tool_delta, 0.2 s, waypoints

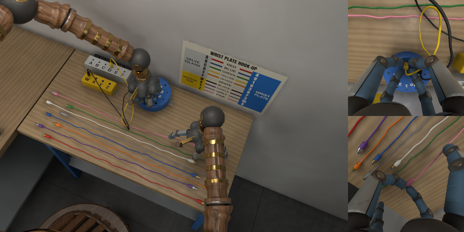R 155 1169 455, -5 100 2, 33 -1 95, 7, tips 0 -13 162, 121 0 174, 0 14 163, -118 0 176. L -70 1166 678, 6 100 0, -93 5 -37, 25, tips 0 22 179, 22 0 179, 0 -22 179, -22 0 179. Base. Camera 1243, 4 89 45, 100 -5 0

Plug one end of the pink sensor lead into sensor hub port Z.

R503501449500511502493t500508494i496500503m500485489r501500501 L499500487500500500499t500500500i500500500m500500500r500500500 B500500500
